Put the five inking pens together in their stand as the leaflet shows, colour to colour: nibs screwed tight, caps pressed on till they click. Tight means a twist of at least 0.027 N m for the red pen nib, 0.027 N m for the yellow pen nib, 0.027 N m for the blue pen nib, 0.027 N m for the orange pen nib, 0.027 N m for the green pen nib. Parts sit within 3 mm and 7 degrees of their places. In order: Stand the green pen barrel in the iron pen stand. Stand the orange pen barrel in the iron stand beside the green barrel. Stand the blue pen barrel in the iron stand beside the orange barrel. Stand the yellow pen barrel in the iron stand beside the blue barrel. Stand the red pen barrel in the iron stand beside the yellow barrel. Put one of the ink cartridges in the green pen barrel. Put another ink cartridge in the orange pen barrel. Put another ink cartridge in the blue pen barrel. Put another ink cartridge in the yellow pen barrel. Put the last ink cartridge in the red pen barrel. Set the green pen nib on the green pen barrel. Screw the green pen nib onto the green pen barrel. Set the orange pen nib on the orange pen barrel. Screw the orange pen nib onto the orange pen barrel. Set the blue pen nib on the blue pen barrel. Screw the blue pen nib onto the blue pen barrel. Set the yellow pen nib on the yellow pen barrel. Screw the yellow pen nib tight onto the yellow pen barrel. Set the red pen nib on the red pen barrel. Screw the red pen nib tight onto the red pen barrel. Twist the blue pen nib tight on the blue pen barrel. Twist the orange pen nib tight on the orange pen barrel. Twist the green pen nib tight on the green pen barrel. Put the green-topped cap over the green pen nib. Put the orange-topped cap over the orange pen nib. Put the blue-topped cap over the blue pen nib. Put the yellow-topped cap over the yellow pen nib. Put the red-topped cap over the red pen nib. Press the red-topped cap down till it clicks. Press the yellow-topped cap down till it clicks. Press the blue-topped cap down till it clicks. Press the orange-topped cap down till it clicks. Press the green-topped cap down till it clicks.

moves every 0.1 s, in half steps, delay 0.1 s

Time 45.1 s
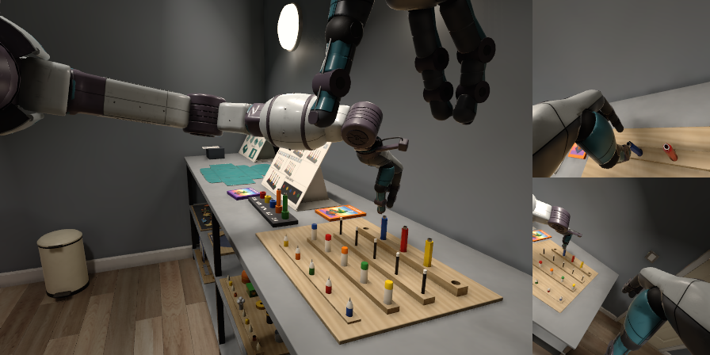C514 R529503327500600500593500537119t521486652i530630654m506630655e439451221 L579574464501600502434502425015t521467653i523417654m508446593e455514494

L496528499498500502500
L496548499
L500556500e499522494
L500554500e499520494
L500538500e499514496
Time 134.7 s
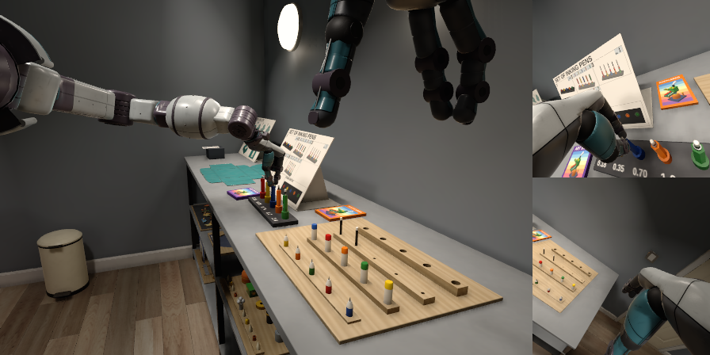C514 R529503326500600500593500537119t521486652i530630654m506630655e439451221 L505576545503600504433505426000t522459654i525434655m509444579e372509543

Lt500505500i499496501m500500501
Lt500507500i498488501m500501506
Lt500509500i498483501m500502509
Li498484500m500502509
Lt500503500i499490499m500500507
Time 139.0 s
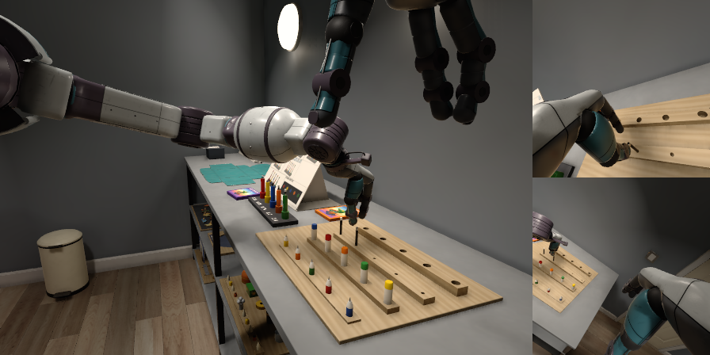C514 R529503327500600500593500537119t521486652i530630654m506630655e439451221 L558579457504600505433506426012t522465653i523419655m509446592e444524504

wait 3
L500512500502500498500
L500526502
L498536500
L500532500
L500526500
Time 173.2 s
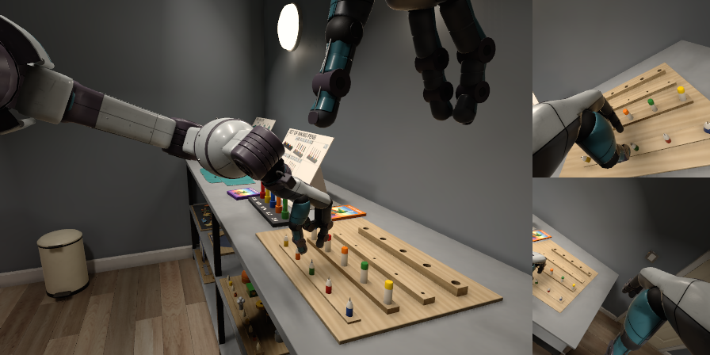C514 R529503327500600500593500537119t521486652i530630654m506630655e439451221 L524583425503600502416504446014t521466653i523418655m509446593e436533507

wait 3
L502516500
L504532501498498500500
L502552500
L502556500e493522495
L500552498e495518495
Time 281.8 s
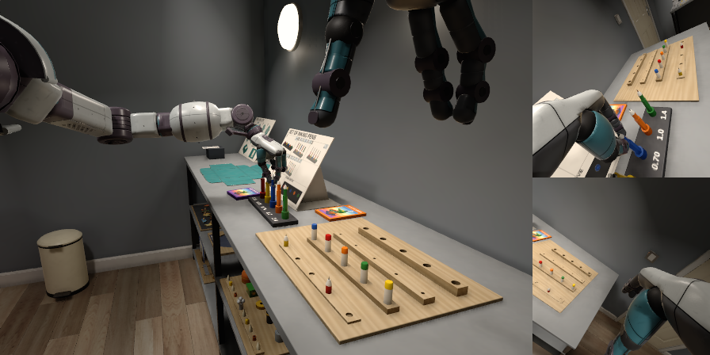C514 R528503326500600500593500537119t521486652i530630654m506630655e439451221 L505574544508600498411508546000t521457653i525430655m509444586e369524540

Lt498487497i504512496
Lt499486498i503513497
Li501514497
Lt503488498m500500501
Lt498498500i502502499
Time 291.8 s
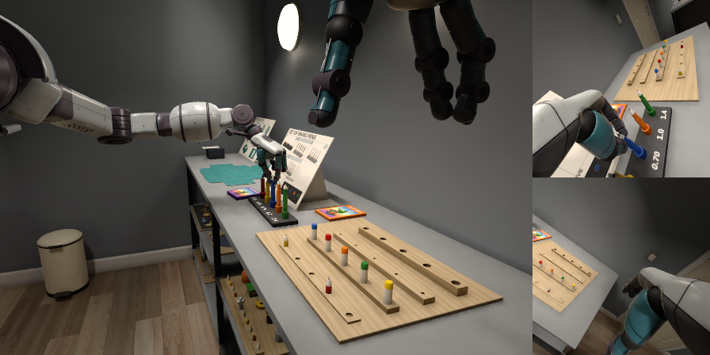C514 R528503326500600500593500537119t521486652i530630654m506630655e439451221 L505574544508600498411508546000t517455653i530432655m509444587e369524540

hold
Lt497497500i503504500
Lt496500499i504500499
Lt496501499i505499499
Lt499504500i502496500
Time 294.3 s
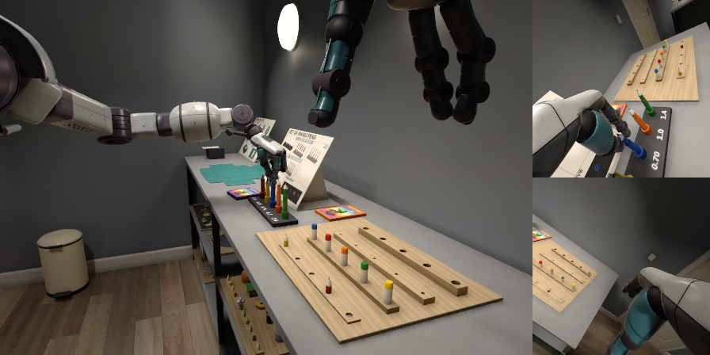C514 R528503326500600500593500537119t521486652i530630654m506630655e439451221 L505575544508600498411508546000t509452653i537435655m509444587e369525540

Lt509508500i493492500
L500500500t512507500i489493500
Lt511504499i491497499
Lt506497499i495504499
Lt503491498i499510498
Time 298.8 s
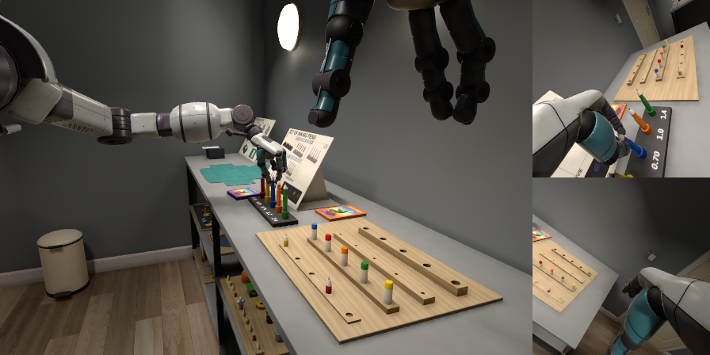C514 R529503326500600500593500537119t521486652i530630654m506630655e439451221 L505575544508600498411508546001t522459653i524429655m509444587e369525540

Lt499489497i502511497
Lt498489497
Li503512496
Lt499488497i504512496
Lt498487497
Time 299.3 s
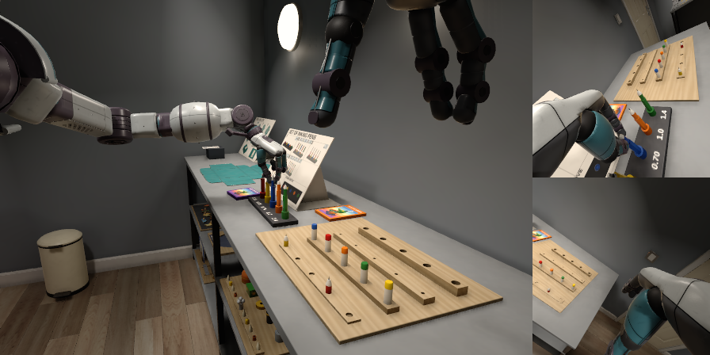C514 R529503326500600500593500537119t521486652i530630654m506630655e439451221 L505575544508600498411508546000t520457653i526431655m509444587e369525540

Li504512497
Lt499486498i502513497
Li502513497
L500502500t502487498i500513496
Lt497499500i503501500
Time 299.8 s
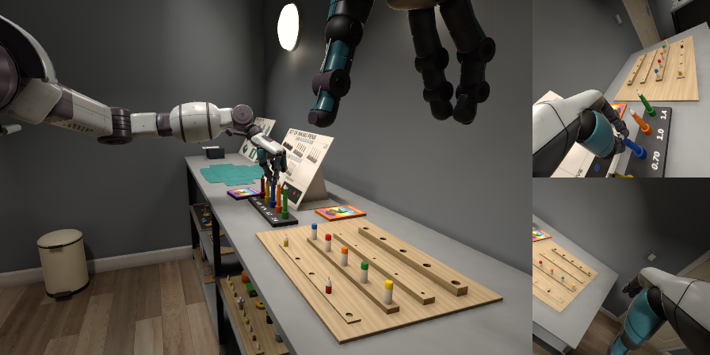C514 R528503326500600500593500537119t521486652i530630654m506630655e439451221 L505574544508600498411508546000t513452653i533435656m509444587e369525540

Lt495501500i504498500
Lt497502500
Lt501505500i499495500
Lt508508500i494493500
Lt512508500i490493500
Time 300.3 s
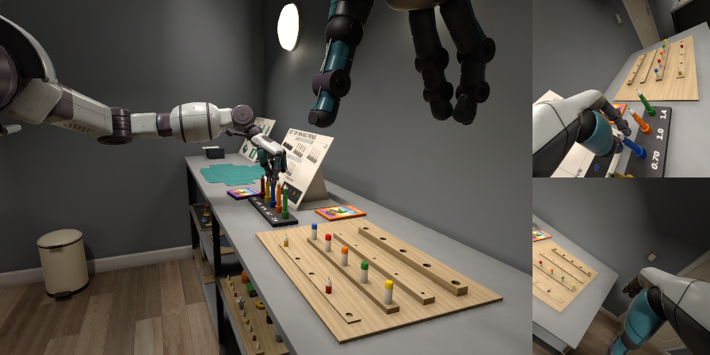C514 R529503327500600500593500537119t521486652i530630654m506630655e439451221 L505575544508600498411508546000t510455653i535432656m509444587e369525540

Lt511505500i490496500
Lt507499499i494502499
Lt503492498i498508498
Lt502487497i501512497
Lt499488497i502512497
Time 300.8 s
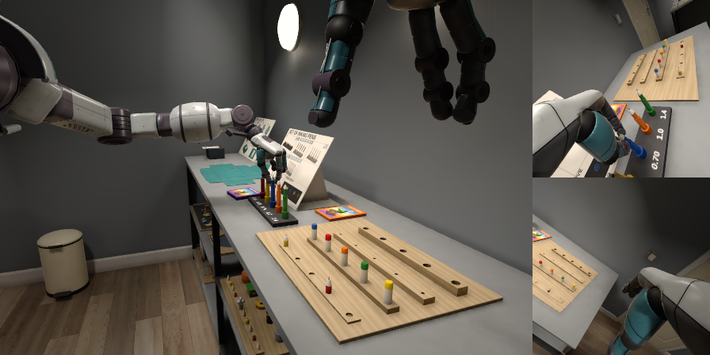C514 R529503326500600500593500537119t521486652i530630654m506630655e439451221 L505575544508600498411508546001t523458652i524430655m509444587e369525540

hold
Lt498489498i503511497
Li503511496
Lt498487497i503512496
Li503512496
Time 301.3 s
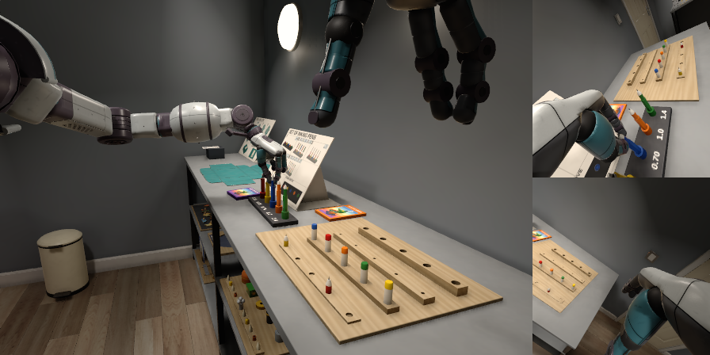C514 R528503326500600500593500537119t521486652i530630654m506630655e439451221 L505575544508600498411508546000t519457653i527431655m509444587e369525540

Lt499486497i503513496
Lt500486498i502513497
Li501513497
Lt497497500i502503500
Lt496500500i504500500
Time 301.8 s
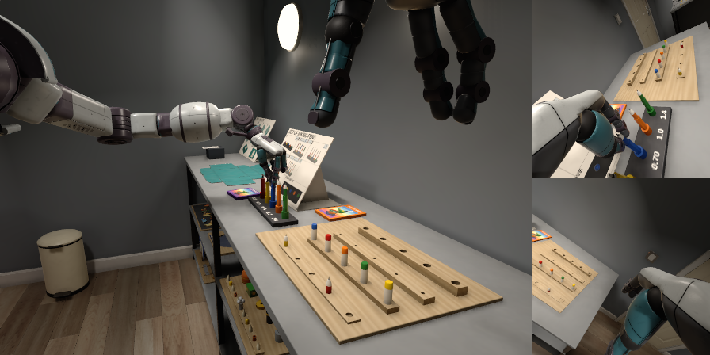C514 R528503326500600500593500537119t521486652i530630654m506630655e439451221 L505575544508600498411508546000t512452653i533435656m509444587e369525540

Lt496501500i505498500
Lt499503499i502496499
Lt505506500i497491500
Lt511508500i491490500
L500500500t512507500i489493500
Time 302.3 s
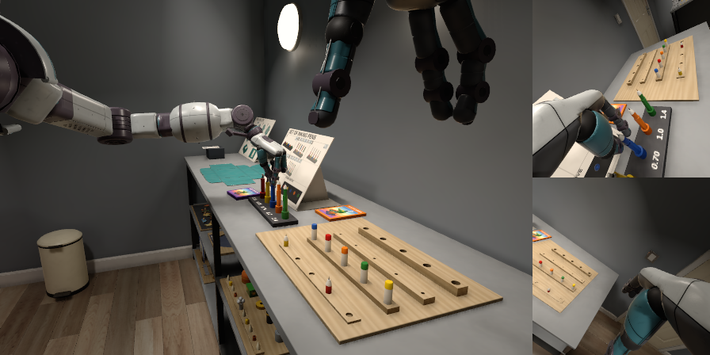C514 R529503327500600500593500537119t521486652i530630654m506630655e439451221 L505575544508600498411508546000t512456653i534431655m509444587e369525540

Lt509502499i492499499
Lt505494499i497506499
Lt502488498i500511498
Lt501488498i501512498
Lt499489498i502512497
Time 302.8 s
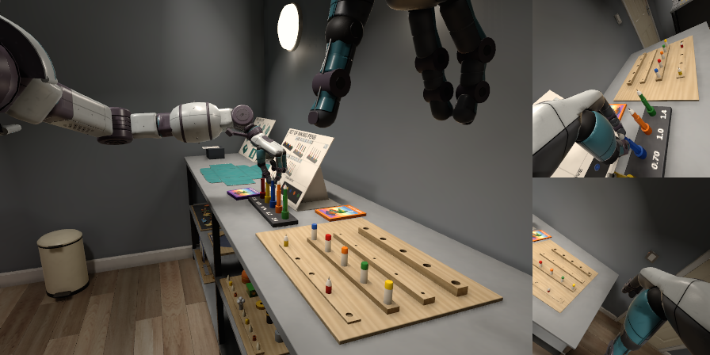C514 R529503326500600500593500537119t521486652i530630654m506630655e439451221 L505575544508600498411508546000t523457653i524430655m509444587e369525540

Lt498490497
Lt498489497i503512496
Lt498488497i504512496
Lt498487497i504512496
Lt499486497i504512496
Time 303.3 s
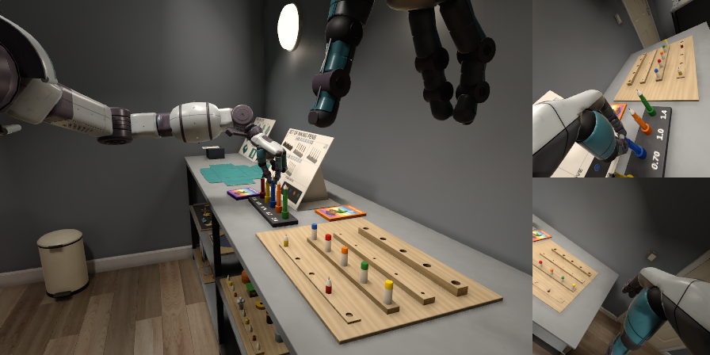C514 R529503326500600500593500537119t521486652i530630654m506630655e439451221 L505575544508600498411508546000t518456653i528431656m509444587e369525540

Li502513496
Lt501487498
Lt503488498i499512497
Lt497499500i503501500
Lt495501500i505499500
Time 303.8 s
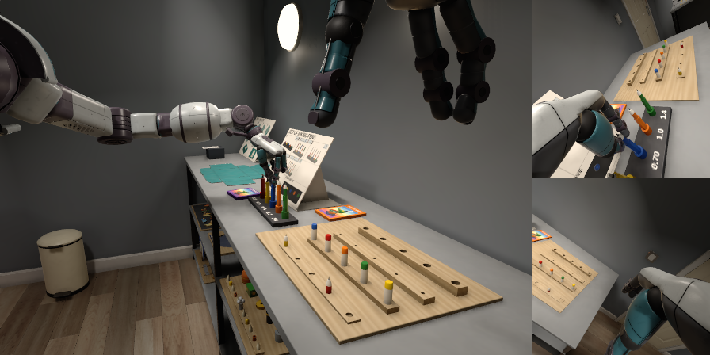C514 R528503326500600500593500537119t521486652i530630654m506630655e439451221 L505575544508600498411508546000t513452653i533435656m509444587e369525540

Lt496502500i503498500
L502502500t502505500i499494500
Lt508508500i492493500
Lt512507500i489493500
Lt510504499i490497499
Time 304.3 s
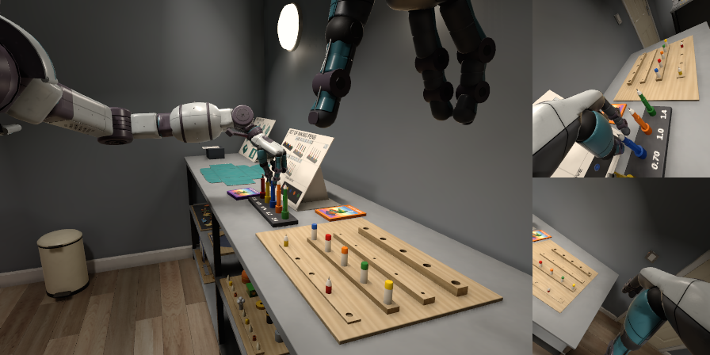C514 R529503327500600500593500537119t521486652i530630654m506630655e439451221 L506575544508600498411508546002t514458653i531428656m509444587e369525540

Lt506497499i495503499
Lt503491498i499510498
Lt502487498i501513498
Lt499489498i502512497
hold
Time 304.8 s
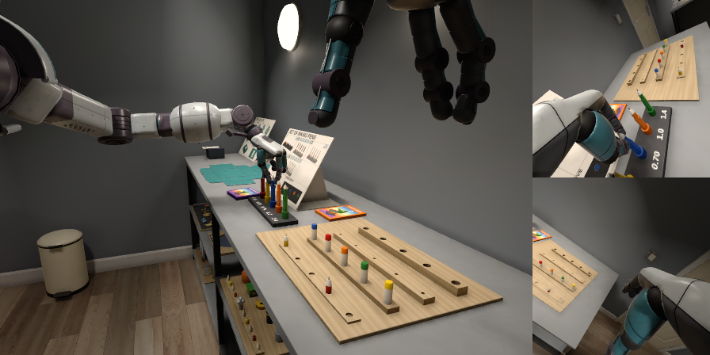C514 R529503326500600500593500537119t521486652i530630654m506630655e439451221 L506575544508600498411508546000t522457653i524430656m509444587e369525540

Lt498489497i503511496
Lt499488497i504511496
Lt498487497
Lt498486497i503512497
Li503512497
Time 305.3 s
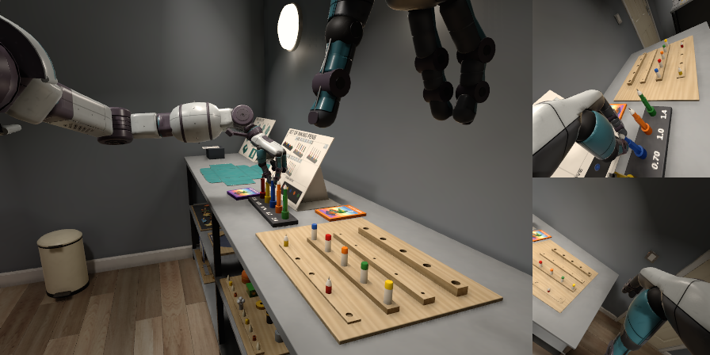C514 R528503327500600500593500537119t521486652i530630654m506630655e439451221 L506575544508600498411508546000t519456653i528431655m509444587e369525540

Lt499486497i502513496
Li501513496
Lt494495499i503503499
Lt491498499i504501499
Li504498500
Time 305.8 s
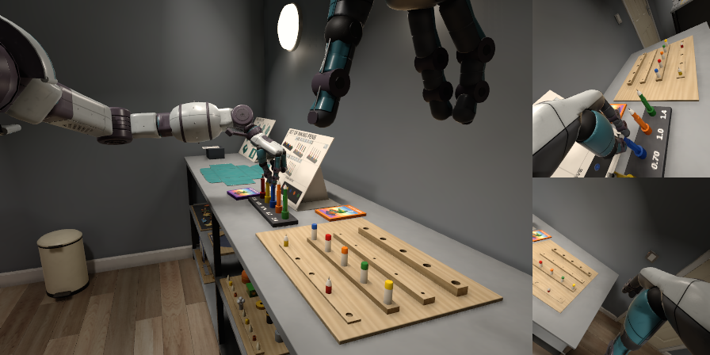C514 R528503326500600500593500537119t521486652i530630654m506630655e439451221 L505575544508600498411508546000t514453653i534435655m509444587e369525540

Lt498503499i500496500
L500498500t506507500i495493500
Lt511508500i490493500
Lt512506500i490495500
Lt508500500i493501500
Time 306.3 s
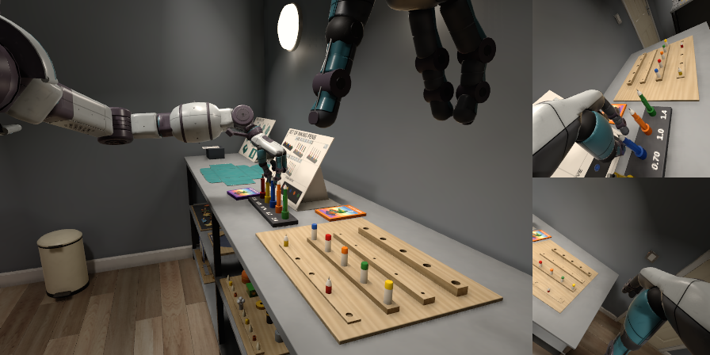C514 R528503326500600500593500537119t521486652i530630654m506630655e439451221 L506575544508600498411508546004t517460653i529427655m509444587e369525540

Lt504493499i497507499
Lt502487498i501512498
Lt499488497i502512497
hold
Lt498489497i502511496
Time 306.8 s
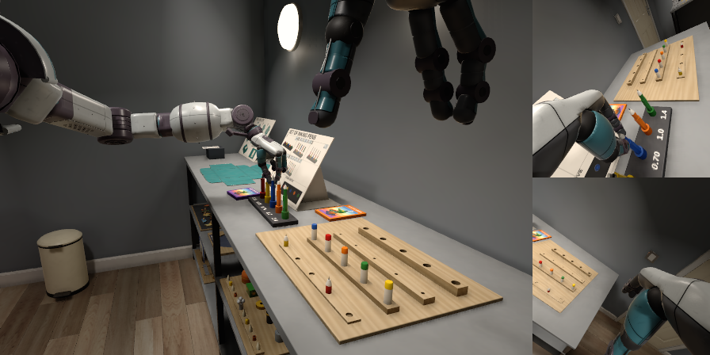C514 R529503326500600500593500537119t521486652i530630654m506630655e439451221 L506575544508600498411508546000t522457653i525430656m509444587e369525540

Li503512496
Lt499488497i504512496
Lt498487497
Lt498486497i503513496
Li502513497
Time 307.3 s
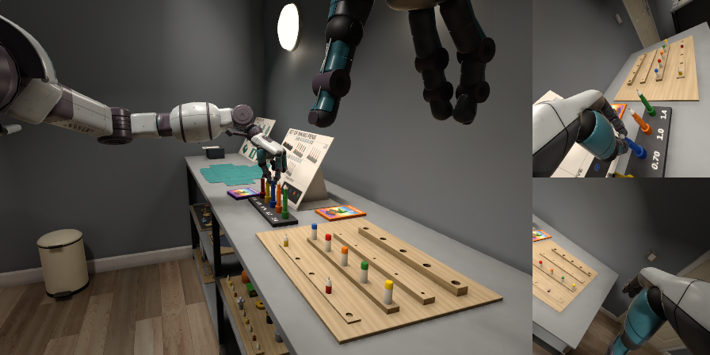C514 R528503327500600500593500537119t521486652i530630654m506630655e439451221 L505575544508600498411508546000t520456653i529431656m509444587e369525540

Lt498486497i502514496
Lt493495499i503504499
Lt492498499i504500499
Lt492500499i505497500
Lt496502499i502496500
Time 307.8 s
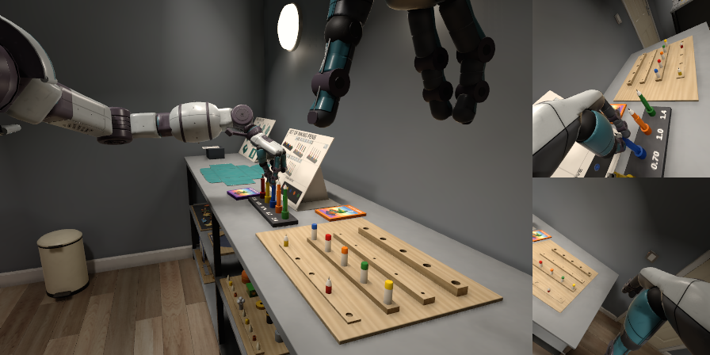C514 R528503326500600500593500537119t521486652i530630654m506630655e439451221 L505575544508600498411508546000t512453653i535436655m509444587e369525540

Lt503506500i497493501
Lt509508500i491492500
Lt512507500i489494500
Lt509502500i491498500
Lt506495499i496505499
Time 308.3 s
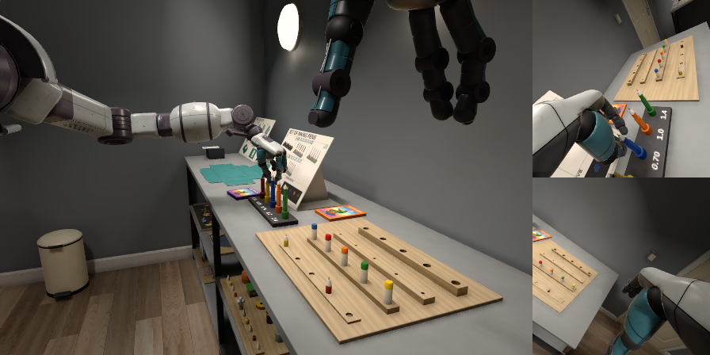C514 R528503326500600500593500537119t521486652i530630654m506630655e439451221 L506575544508600498411508546005t520461653i527426655m509444587e369525540

Lt503489498i500511498
Lt502487498i502513498
Lt499489498i502512497
Lt498489497
Lt498489497i503511496
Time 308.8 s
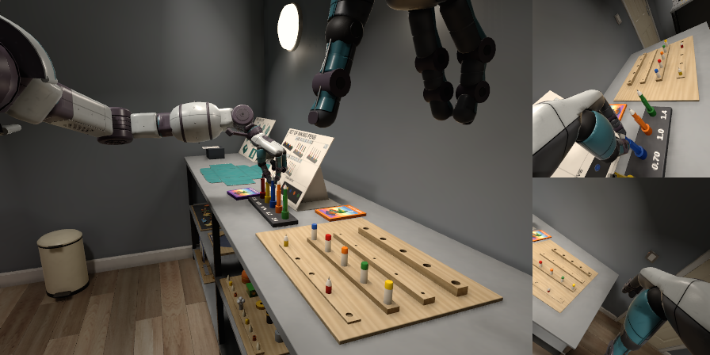C514 R528503326500600500593500537119t521486652i530630654m506630655e439451221 L506574544508600498411508546000t522457653i525431656m509444587e369525540

Lt498488497i503512496
Lt498487497i503512496
L500500500t498486497i503512496
Lt498486497i503513496
Lt498486497
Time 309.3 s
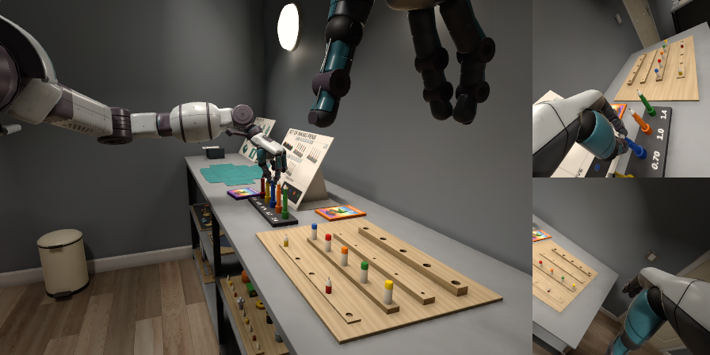C514 R528503327500600500593500537119t521486652i530630654m506630655e439451221 L505574544508600498411508546000t519456654i530431656m509444587e369524540

Li500514496
Lt493497499i503502500
Lt491499499i505498500
Lt492501499
Lt499504499i500494500
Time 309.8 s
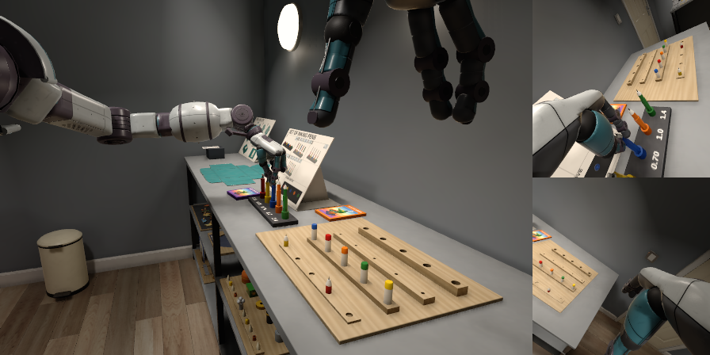C514 R528503326500600500593500537119t521486652i530630654m506630655e439451221 L505575544508600498411508546000t510453653i536435655m509444587e369525540

L500498500t507507500i494493500
Lt512507500i489493500
Lt512504500i490496500
Lt507499500i494502500
Lt503492499i498508499
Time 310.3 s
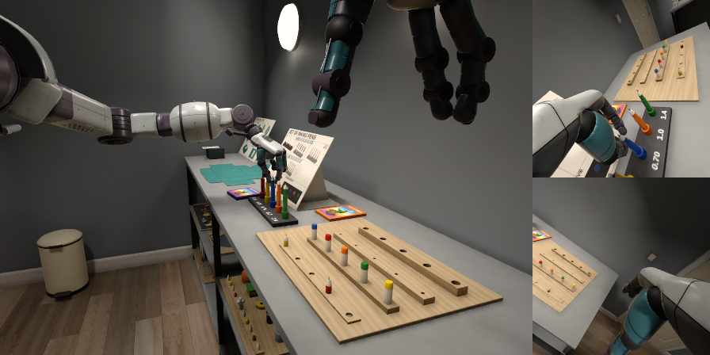C514 R528503326500600500593500537119t521486652i530630654m506630655e439451221 L505574544508600498411508546005t521460653i526427655m509444587e369524540

Lt502488498i501512498
Lt499488497i502512497
hold
Lt498489497
Li503511496
